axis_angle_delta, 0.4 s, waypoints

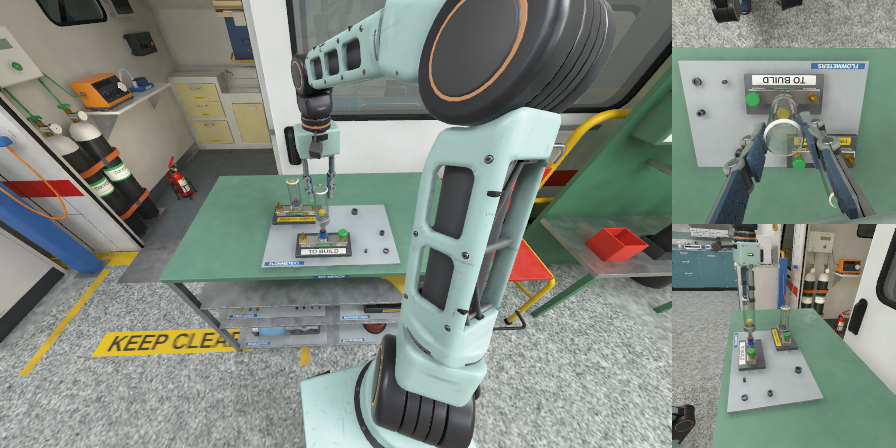R 498 49 247, 0 0 -100, -8 100 0, 41. Camera -1 117 629, 69 -16 -71, -22 -98 0

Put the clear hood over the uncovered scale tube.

position: 0.0 0.0 -5.2; rotation: 0.16 -0.97 0.18 0.2; gripper: 3.5
